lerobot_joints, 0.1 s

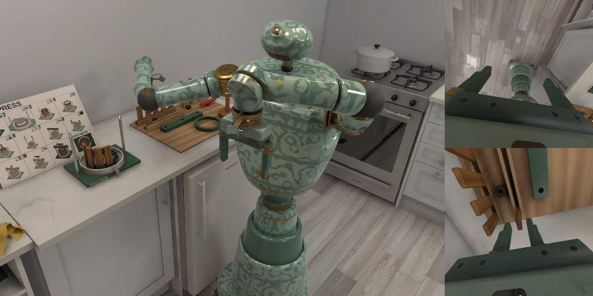R joints 75 40 95 95 62 122 8, 74 -690 119, 0 0 -100, 8 100 0, 32. L joints 130 23 -107 73 163 -121 89, 505 145 379, 0 0 -100, 0 -100 0, 110. Torso joints 395. Base. Camera 1154 562 894, -68 -51 -52, -61 79 2
{"right_j1.pos": 75.3, "right_j2.pos": 40.5, "right_j3.pos": 95.0, "right_j4.pos": 94.6, "right_j5.pos": 61.8, "right_j6.pos": 122.3, "right_j7.pos": 7.7, "right_grip.pos": 29, "left_j1.pos": 130.2, "left_j2.pos": 23.0, "left_j3.pos": -106.7, "left_j4.pos": 73.4, "left_j5.pos": 163.3, "left_j6.pos": -121.3, "left_j7.pos": 89.5, "left_grip.pos": 100, "t1.pos": 394.8, "forward.pos": 0.0, "left.pos": 0.0, "turn_left.pos": 0.0}

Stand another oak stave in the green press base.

{"right_j1.pos": 72.9, "right_j2.pos": 39.9, "right_j3.pos": 97.2, "right_j4.pos": 94.2, "right_j5.pos": 64.6, "right_j6.pos": 121.0, "right_j7.pos": 9.0, "right_grip.pos": 29, "left_j1.pos": 130.2, "left_j2.pos": 23.0, "left_j3.pos": -106.7, "left_j4.pos": 73.4, "left_j5.pos": 163.3, "left_j6.pos": -121.3, "left_j7.pos": 89.5, "left_grip.pos": 100, "t1.pos": 394.8, "forward.pos": 0.2, "left.pos": 0.1, "turn_left.pos": 0.0}
